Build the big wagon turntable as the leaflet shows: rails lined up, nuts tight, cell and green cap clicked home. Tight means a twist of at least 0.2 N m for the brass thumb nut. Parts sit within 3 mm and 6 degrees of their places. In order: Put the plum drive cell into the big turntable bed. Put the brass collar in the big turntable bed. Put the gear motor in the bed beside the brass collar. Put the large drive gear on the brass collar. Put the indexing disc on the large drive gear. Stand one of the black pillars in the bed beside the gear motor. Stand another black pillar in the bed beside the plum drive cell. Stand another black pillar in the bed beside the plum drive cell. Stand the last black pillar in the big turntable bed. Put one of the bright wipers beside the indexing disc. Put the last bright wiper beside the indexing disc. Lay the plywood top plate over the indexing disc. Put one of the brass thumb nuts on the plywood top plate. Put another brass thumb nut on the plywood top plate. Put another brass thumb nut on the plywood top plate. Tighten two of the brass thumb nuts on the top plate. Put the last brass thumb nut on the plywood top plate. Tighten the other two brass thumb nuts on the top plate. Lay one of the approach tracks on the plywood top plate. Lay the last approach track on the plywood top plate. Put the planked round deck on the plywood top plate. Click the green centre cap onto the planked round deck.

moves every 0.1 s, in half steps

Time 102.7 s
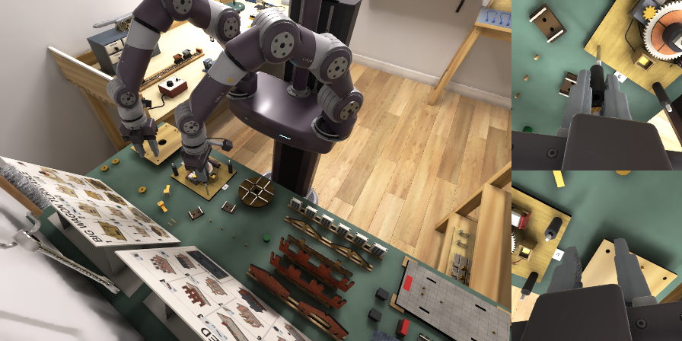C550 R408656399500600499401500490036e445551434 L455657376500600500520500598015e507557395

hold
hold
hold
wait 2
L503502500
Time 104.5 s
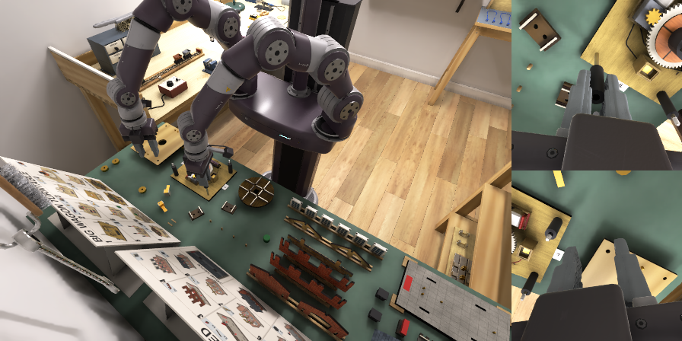C550 R408656399500600499401500490036e445551434 L455664376500600500520500598015e504561394

hold
hold
L503510500
L503522500
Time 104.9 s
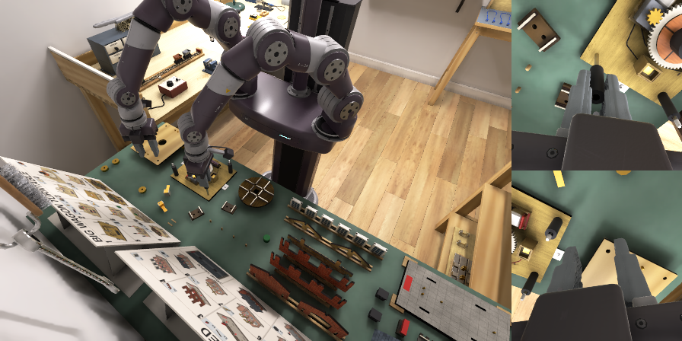C550 R408656399500600499401500490036e445551434 L455666376500600500520500598015e504561394

L503530500
L501534502
L501534502
L503530500
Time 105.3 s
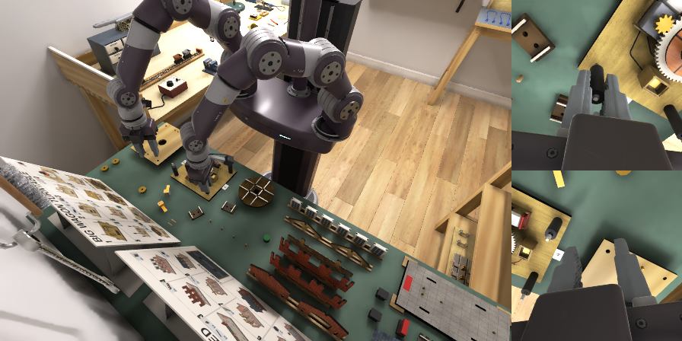C550 R408656399500600499401500490036e445551434 L455673376500600500520500598015e501566393

L503520500
L503512500
L503508500
L503506500
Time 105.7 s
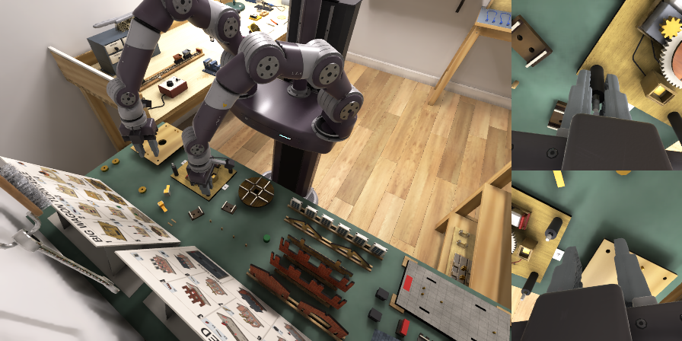C550 R408656399500600499401500490036e445551434 L455676376500600500520500598015e500568392

L503504500
hold
hold
L503502500500500500510
R503500497 L503500500500500500509
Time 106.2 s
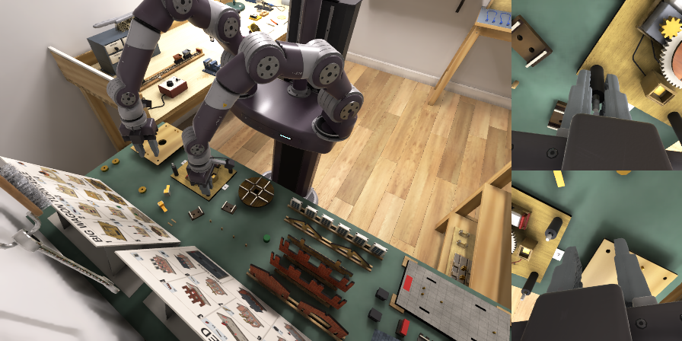C550 R408656399500600499401500490036e445551434 L455676376500600500520500598017e500568392

R511508485
R521518469 L503492500
R533530449 L503476500
R541540437 L504454499
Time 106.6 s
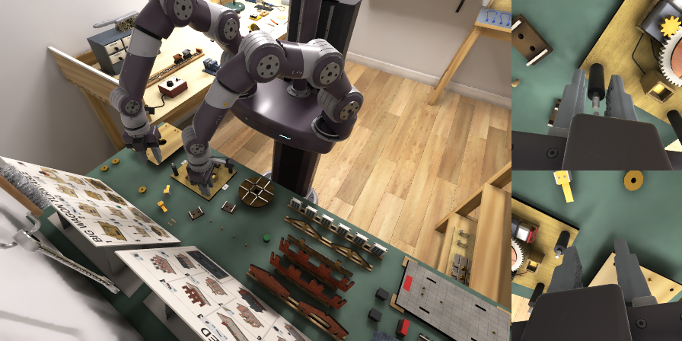C550 R412660392500600500401500490036e445554429 L455675376500600500520500598024e500567393

R541544434500500500500 L510430494
R539542438 L524416485500500500504
R531536456 L548424467
R521530472 L571440451502500499505
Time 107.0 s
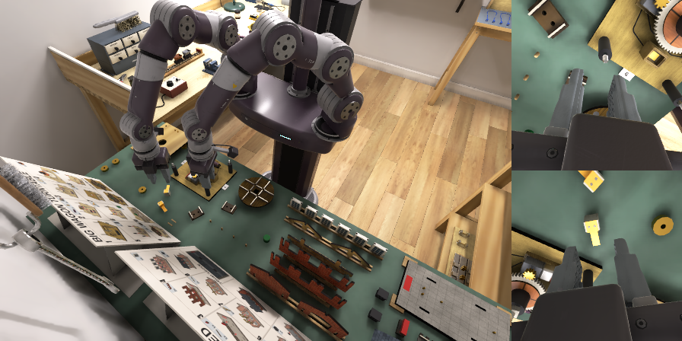C550 R419669380500600501401500490036e447561419 L461659373499600500520501598028e509556393

R510516487 L587466442
R503504495 L592486438499500498503
L587496442499500498500
L578498447
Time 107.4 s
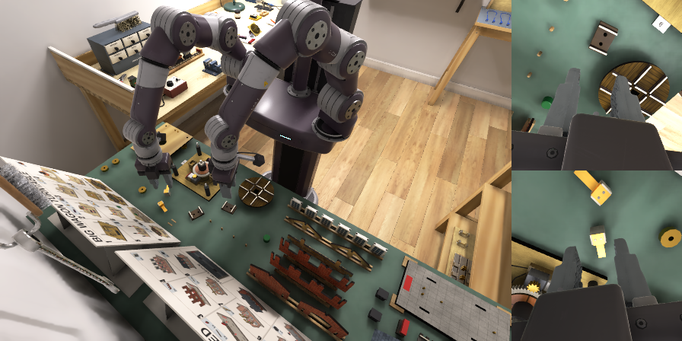C550 R420672378500600500401500490036e447563417 L479655360499600500520500598034e521550388

L560498460
L542498472
L522500486
L510500497
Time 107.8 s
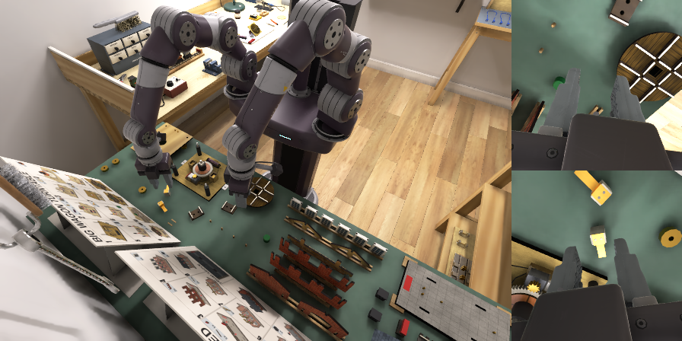C550 R420672378500600500401500490036e447563417 L488655354500600500520500598034e526548385

hold
L501498502
R501500502
R501510502
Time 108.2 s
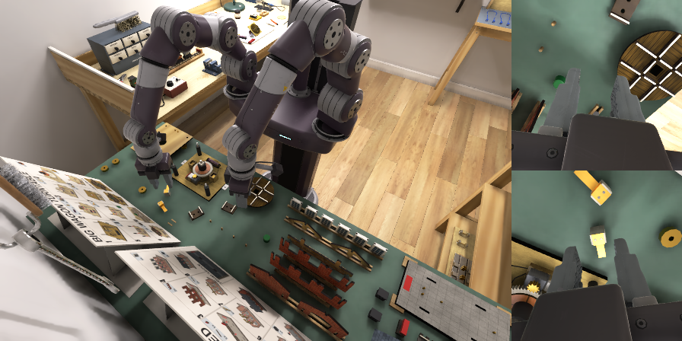C550 R420672378500600500401500490036e447563417 L488655354500600500520500598034e526548385

R500524503
R498536501
R498540501
R501534502
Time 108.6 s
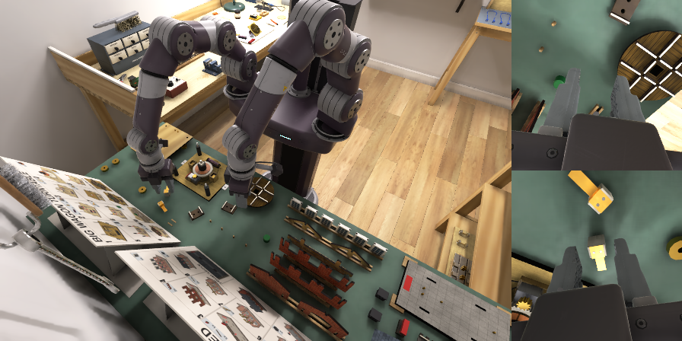C550 R420680378500600500401500490036e445568415 L488655354500600500520500598034e526548385

R501524502
R501512502
hold
hold
